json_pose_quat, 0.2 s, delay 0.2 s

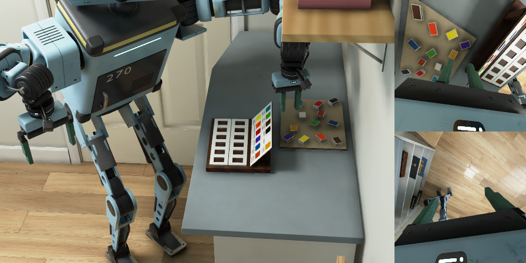R 420 -426 277, 0 0 -100, 0 -100 0, 110. L 520 324 121, -1 0 -100, -45 -89 1, 34. Base. Camera 1687 -821 1286, -66 44 -61, 59 81 -5
{"right": {"position": [0.420, -0.426, 0.277], "rotation": [0.000, -1.000, 0.000, 0.000], "gripper": 0.110}, "left": {"position": [0.520, 0.324, 0.121], "rotation": [0.002, 0.973, -0.230, -0.003], "gripper": 0.034}, "base": [0.000, 0.000, 0.000]}

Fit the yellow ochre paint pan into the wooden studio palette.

{"right": {"position": [0.420, -0.426, 0.278]}, "left": {"position": [0.515, 0.347, 0.066], "rotation": [0.002, 0.936, -0.351, -0.004]}}
